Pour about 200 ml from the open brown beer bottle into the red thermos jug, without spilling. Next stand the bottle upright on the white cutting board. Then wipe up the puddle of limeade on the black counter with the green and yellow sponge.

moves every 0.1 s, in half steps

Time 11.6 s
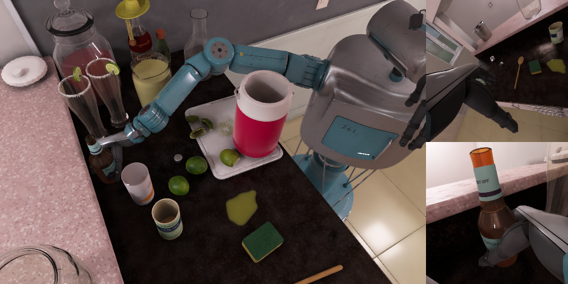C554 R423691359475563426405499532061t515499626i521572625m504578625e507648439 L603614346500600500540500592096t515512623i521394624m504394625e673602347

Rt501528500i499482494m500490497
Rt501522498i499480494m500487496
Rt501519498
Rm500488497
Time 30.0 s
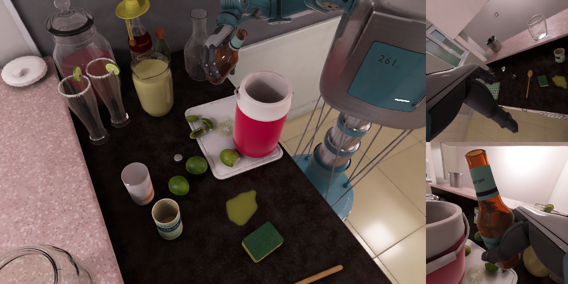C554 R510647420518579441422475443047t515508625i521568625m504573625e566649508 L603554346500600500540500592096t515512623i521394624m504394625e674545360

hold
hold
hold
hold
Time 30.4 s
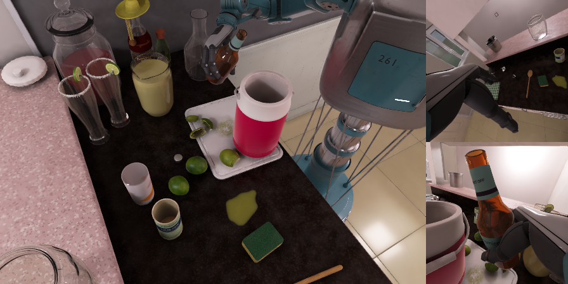C554 R510647420518579441422475443047t515508625i521568625m504573625e566649508 L603554346500600500540500592096t515512623i521394624m504394625e674545360

hold
hold
hold
hold
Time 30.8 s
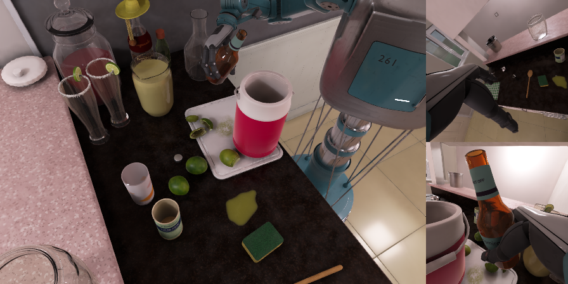C554 R510647420518579441422475443047t515508625i521568625m504573625e566649508 L603554346500600500540500592096t515512623i521394624m504394625e674545360

hold
hold
hold
hold
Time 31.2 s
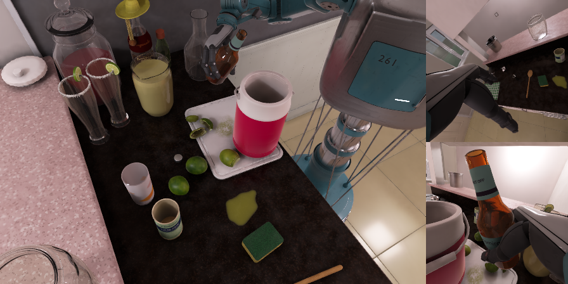C554 R510647420518579441422475443047t515508625i521568625m504573625e566649508 L603554346500600500540500592096t515512623i521394624m504394625e674545360

hold
hold
hold
hold
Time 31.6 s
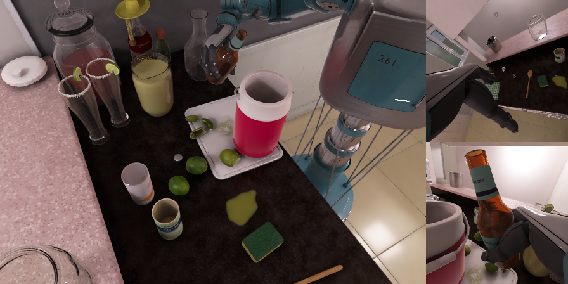C554 R510647420518579441422475443047t515508625i521568625m504573625e566649508 L603554346500600500540500592096t515512623i521394624m504394625e674545360

hold
hold
hold
hold
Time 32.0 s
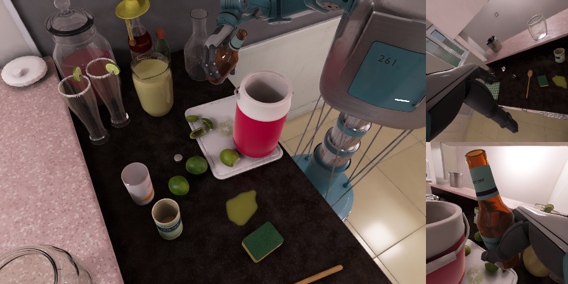C554 R510647420518579441422475443047t515508625i521568625m504573625e566649508 L603554346500600500540500592096t515512623i521394624m504394625e674545360

hold
hold
R501504504499502498500
R503510509498502493500
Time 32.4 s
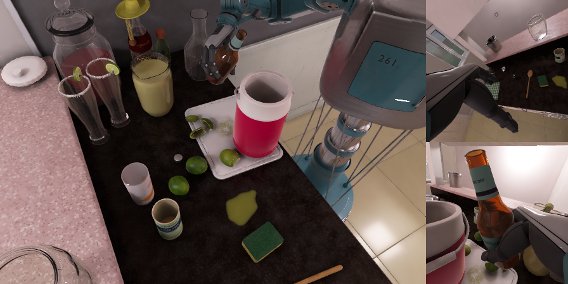C554 R511648420519578441421476443047t515508625i521568625m504573625e566649508 L603554346500600500540500592096t515512623i521394624m504394625e674545360

R511520514495502488500
R513528519494502484500
R518542522492504479500
R522556525490502476500
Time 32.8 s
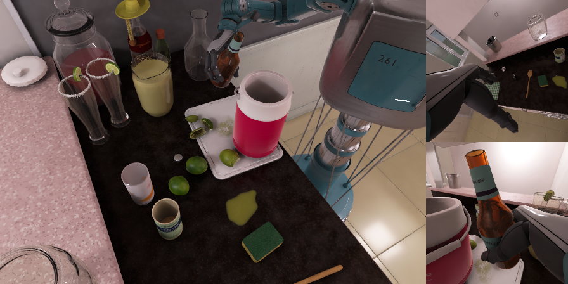C554 R514655424527572436418483446047t515508625i521568625m504573625e573651509 L603554346500600500540500592096t515512623i521394624m504394625e674545360

R526574526487502473500t501519499i500486496m500494498
R526588524486500471500
R524590518487500475500
R520584510490500484500
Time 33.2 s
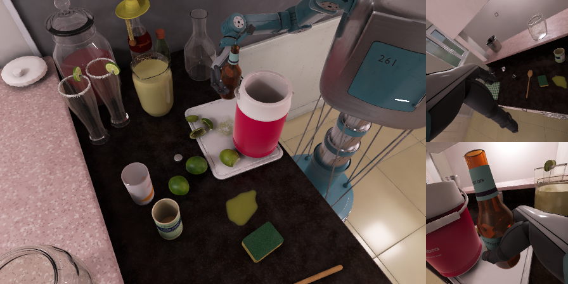C554 R520672428539559429415493447046t514509625i521568625m504573625e584656506 L603554346500600500540500592096t515512623i521394624m504394625e674545360

R513572506492502491500
R506560502495502494500
R502544501
R502532501501500498500
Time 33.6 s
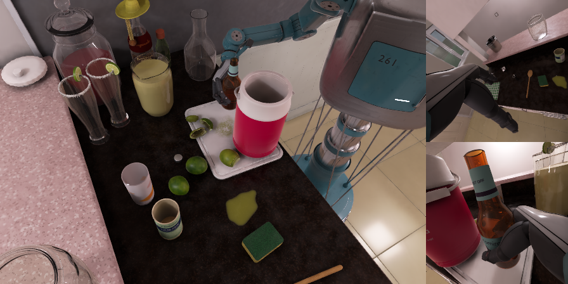C554 R521684429540555427415494448046t514509625i521568625m504573625e589660501 L603554346500600500540500592096t515512623i521394624m504394625e674545360

R499520502
R499514502
R500512500
R500510500t502514500i500490498m500495499
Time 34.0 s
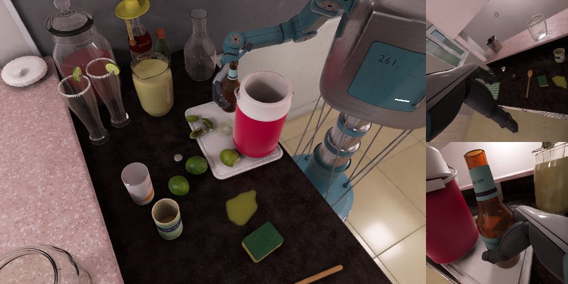C554 R521687429541555427415495448046t514509625i521568625m504573625e589661500 L603554346500600500540500592096t515512623i521394624m504394625e674545360

R500506500t501505500i500496499m500498499
Rt500499500i500501500m500501500
Rt500499500i500501500m500501500
Rt500499500i500501500m500502500
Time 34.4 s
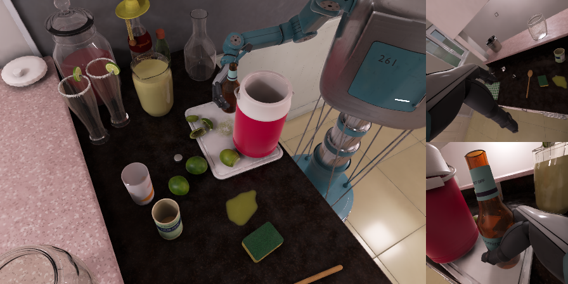C554 R521688429541555427414495448051t514507625i521570625m504575626e589661500 L603554346500600500540500592096t515512623i521394624m504394625e674545360

Rt500499500i500502500m500502500
Rt500495500i500507500m500507500
Rt501487500i500521500m500516500
Rt501482498i500526500m500520500
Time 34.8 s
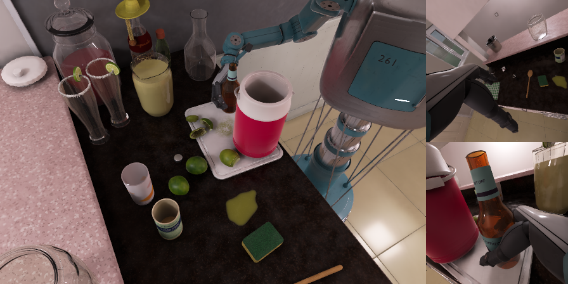C554 R521688429541555427414495448074t514497625i521585626m504587626e589661500 L603554346500600500540500592096t515512623i521394624m504394625e674545360

Rt501487498i500523500m500520500
Ri500511500
Ri500504500
hold
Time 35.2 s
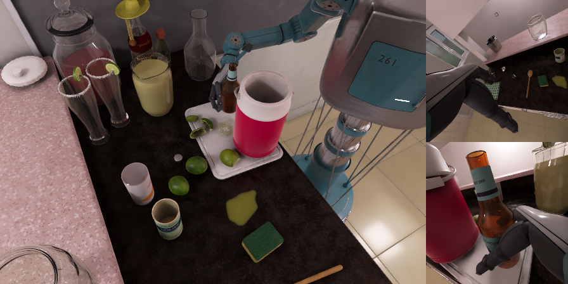C554 R521688429541555427414495448096t515488623i521602625m504602626e589661500 L603554346500600500540500592096t515512623i521394624m504394625e674545360

hold
hold
Rt500501501
Rt500502501
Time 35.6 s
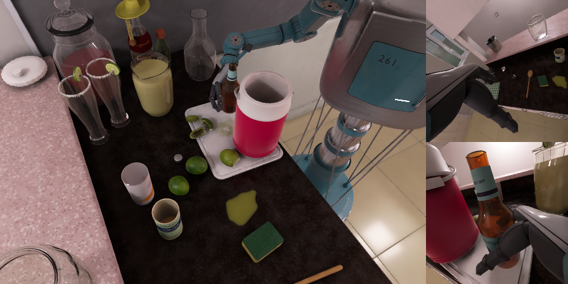C554 R521688429541555427414495448096t515488623i521601626m504603626e589661500 L603554346500600500540500592096t515512623i521394624m504394625e674545360

Rt500503501
Rt500503501
hold
hold
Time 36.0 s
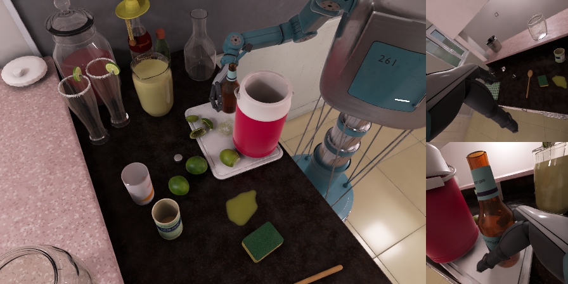C554 R521688429541555427414495448096t515491624i521601626m504603626e589661500 L603554346500600500540500592096t515512623i521394624m504394625e674545360

hold
hold
hold
hold
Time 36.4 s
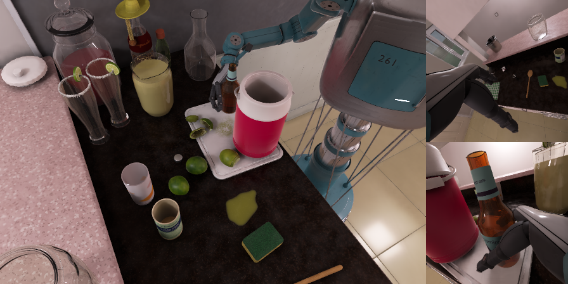C554 R521688429541555427414495448096t515491624i521601626m504603626e589661500 L603554346500600500540500592096t515512623i521394624m504394625e674545360

hold
hold
hold
hold
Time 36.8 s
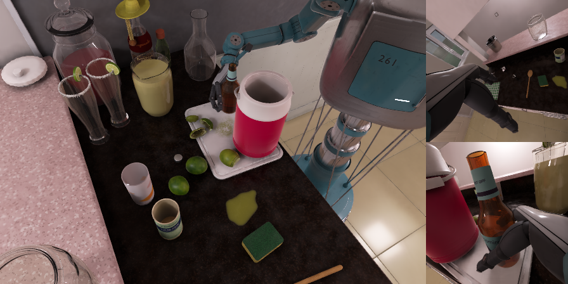C554 R521688429541555427414495448096t515491624i521601626m504603626e589661500 L603554346500600500540500592096t515512623i521394624m504394625e674545360

hold
hold
hold
hold
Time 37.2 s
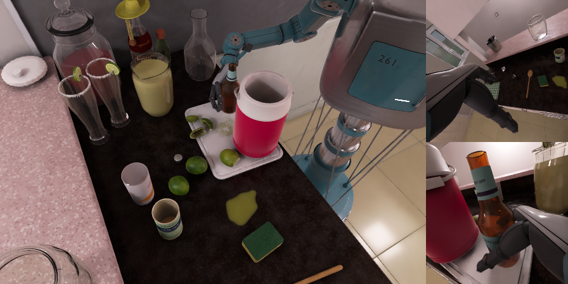C554 R521688429541555427414495448096t515491624i521601626m504603626e589661500 L603554346500600500540500592096t515512623i521394624m504394625e674545360

hold
hold
hold
hold
